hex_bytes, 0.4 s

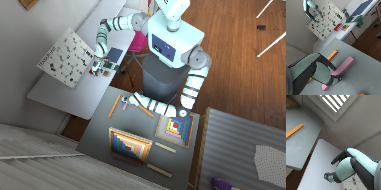R -329 808 537, 1 100 1, -70 1 -71, 18, tips 12 18 105, 12 61 106, 6 36 62. L -128 925 352, 0 100 0, 94 0 -33, 8, tips 13 -25 105, 13 -54 106, 6 -37 62. Base. Camera 940, 0 91 41, 100 0 0

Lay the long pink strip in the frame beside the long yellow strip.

800800800800800800C638008008008008008008008008007F983275F7DF7E6800FFF8077AB7DE80A8557E08008007D8800800800
